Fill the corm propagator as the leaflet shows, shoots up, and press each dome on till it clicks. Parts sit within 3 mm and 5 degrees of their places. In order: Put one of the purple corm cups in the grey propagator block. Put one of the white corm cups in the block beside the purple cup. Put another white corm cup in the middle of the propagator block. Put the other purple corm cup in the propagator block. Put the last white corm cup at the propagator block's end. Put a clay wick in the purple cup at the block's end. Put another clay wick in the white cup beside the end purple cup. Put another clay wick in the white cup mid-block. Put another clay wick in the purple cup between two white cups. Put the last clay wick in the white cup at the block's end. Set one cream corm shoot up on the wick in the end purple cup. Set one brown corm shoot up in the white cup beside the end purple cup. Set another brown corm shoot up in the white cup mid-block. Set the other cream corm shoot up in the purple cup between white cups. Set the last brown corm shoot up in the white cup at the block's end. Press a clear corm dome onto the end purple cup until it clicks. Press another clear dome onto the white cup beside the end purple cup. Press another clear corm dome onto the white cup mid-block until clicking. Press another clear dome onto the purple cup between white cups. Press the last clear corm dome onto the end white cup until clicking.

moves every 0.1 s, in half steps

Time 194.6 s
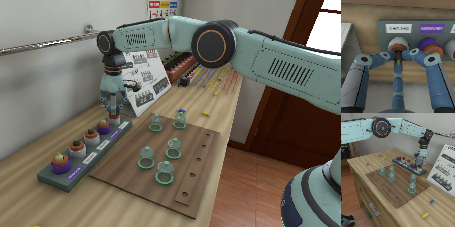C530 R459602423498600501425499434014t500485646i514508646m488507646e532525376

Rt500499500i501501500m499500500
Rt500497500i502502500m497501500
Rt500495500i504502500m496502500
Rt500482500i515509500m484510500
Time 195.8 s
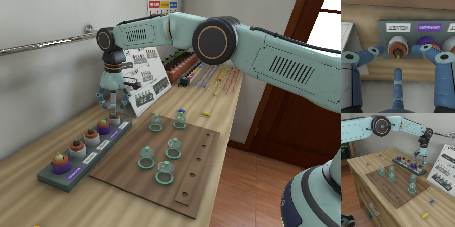C530 R459599422498600501425499434055t500464646i531518646m469518646e533521376

R531458456
R546468434
R559480418500500498500
R564490411
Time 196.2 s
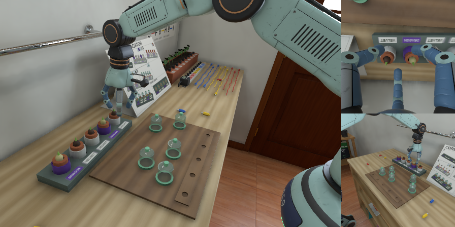C530 R466592412497600502425499434055t500464646i531518646m469518646e538495368

R568496409499500496500
R566500411
R566502411496500497500
R564504413496500497500
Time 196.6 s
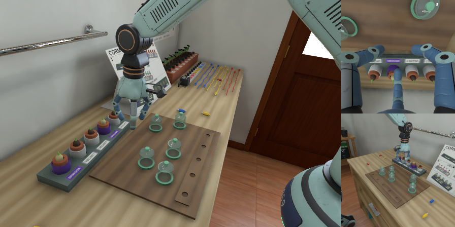C530 R482592390498600501425499434055t500464646i531518646m469518646e546478358

R561506414
R551514427
R541520441498500498500
R525526465
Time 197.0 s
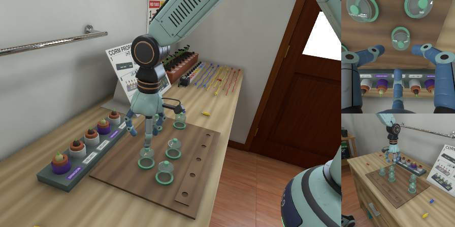C530 R494595374499600501425500434055t500464646i531518646m469518646e551470351

R510526485498500498500
R503518496
hold
hold
